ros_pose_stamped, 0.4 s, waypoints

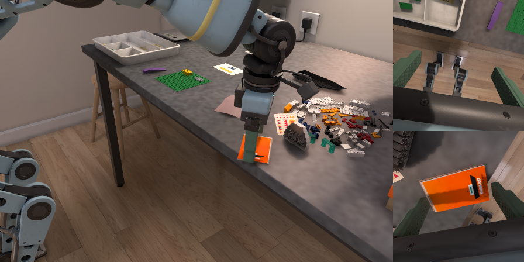R 515 -621 21, 1 2 -100, -81 -58 -2, 98. L 498 -9 224, 0 0 -100, 0 -100 0, 110. Camera 110 -982 365, 50 69 -52, 81 -59 0
right_pose: {position: {x: 0.5153, y: -0.6215, z: 0.0215}, orientation: {x: -0.889, y: 0.458, z: 0.003, w: 0.012}}
right_gripper: {position: 0.0980}
left_pose: {position: {x: 0.4984, y: -0.0087, z: 0.2243}, orientation: {x: 1.000, y: 0.000, z: 0.001, w: 0.000}}
left_gripper: {position: 0.1100}

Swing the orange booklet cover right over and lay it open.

right_pose: {position: {x: 0.5154, y: -0.6215, z: 0.0180}, orientation: {x: -0.889, y: 0.458, z: 0.003, w: 0.012}}
left_pose: {position: {x: 0.4985, y: -0.0087, z: 0.2243}, orientation: {x: 1.000, y: 0.000, z: 0.001, w: 0.000}}
